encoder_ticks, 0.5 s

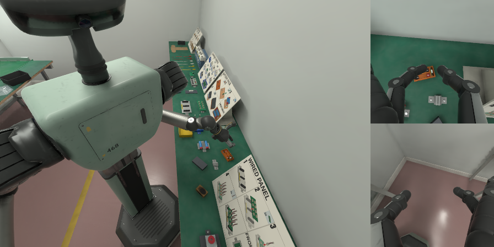R joints -45 21 29 125 -19 -36 134, 380 -489 141, 72 -24 -65, -32 -95 0, 78, tips 0 -49 145, 23 98 133, 0 47 146, -23 98 133. L joints -43 -1 23 140 20 -60 105, 298 491 186, 47 54 -70, 75 -66 -1, 17, tips 0 18 145, 23 -103 129, 0 -17 147, -23 -103 129. Torso joints 893. Base. Camera 462 -128 879, -46 55 -70, 74 67 3
1531,2284,2382,3474,1835,1643,3572,78,0,-49,145,23,98,133,0,47,146,-23,98,133,1563,2041,2314,3644,2271,1363,3243,17,0,18,145,23,-103,129,0,-17,147,-23,-103,129,893,0,0,2048

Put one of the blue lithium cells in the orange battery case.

1530,2282,2382,3477,1837,1642,3570,78,0,-48,145,23,103,129,0,47,146,-23,102,129,1560,2043,2318,3643,2260,1364,3256,17,0,17,145,23,-102,130,0,-17,147,-23,-102,129,893,-36,66,2137
